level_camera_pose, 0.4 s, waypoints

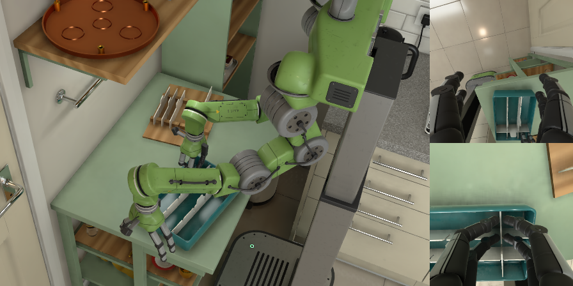R 32 1437 1287, 0 100 1, 56 -1 83, 6, tips 19 -11 146, 18 11 146, -18 11 146, -18 -10 146. L -88 1297 883, 0 100 1, -80 0 60, 126, tips 18 74 147, 18 -74 147, -18 -74 147, -18 74 147. Base. Camera 2269, 5 71 70, 100 -8 0
R508859572500600501556499583006t500500500i500500500m500500500r500500500 L478824471500600501420500560126t500500500i500500500m500500500r500500500 B500500500

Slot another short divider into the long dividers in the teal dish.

R506853589500600500573500569008t500498501m500501500r500499501
